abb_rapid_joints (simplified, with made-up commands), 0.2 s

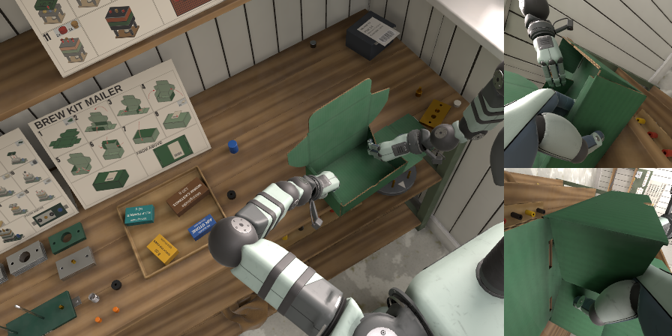R joints 108 23 -3 103 -56 16 -144, 533 -170 887, 80 6 -60, -7 100 1, 0, tips 13 37 102, 17 46 105, 3 45 104, -11 44 104. L joints 104 28 47 102 10 -3 -105, 485 31 890, 21 -3 -98, -7 100 -5, 4, tips 14 -33 102, 17 -49 103, 4 -50 103, -11 -52 103. Torso joints 772. Base. Camera 4 366 2030, 50 -15 -85, -48 -87 -13
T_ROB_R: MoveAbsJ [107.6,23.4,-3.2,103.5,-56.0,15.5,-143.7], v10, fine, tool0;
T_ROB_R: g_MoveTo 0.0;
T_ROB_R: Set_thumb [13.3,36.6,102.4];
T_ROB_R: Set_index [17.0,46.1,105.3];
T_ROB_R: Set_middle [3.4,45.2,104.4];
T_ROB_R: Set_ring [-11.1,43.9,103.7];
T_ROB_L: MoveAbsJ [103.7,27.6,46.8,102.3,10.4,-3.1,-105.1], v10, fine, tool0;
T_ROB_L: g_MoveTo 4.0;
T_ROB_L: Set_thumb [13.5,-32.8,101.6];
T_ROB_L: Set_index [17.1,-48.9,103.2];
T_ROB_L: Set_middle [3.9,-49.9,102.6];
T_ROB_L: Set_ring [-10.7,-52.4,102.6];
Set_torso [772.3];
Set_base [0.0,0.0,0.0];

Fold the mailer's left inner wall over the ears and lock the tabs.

T_ROB_R: MoveAbsJ [106.3,23.7,-2.8,103.4,-57.0,16.2,-145.6], v30, fine, tool0;
T_ROB_R: Set_thumb [16.3,63.6,86.4];
T_ROB_R: Set_index [16.0,22.1,91.3];
T_ROB_R: Set_middle [3.5,42.4,102.9];
T_ROB_R: Set_ring [-10.1,37.8,100.7];
T_ROB_L: MoveAbsJ [102.7,28.9,46.9,102.0,8.2,-3.9,-106.6], v30, fine, tool0;
T_ROB_L: g_MoveTo 0.0;
T_ROB_L: Set_thumb [15.4,-53.2,91.3];
T_ROB_L: Set_index [16.5,-35.8,97.9];
T_ROB_L: Set_middle [3.8,-43.1,100.1];
T_ROB_L: Set_ring [-10.7,-48.9,102.6];
Set_base [-0.1,0.1,0.0];
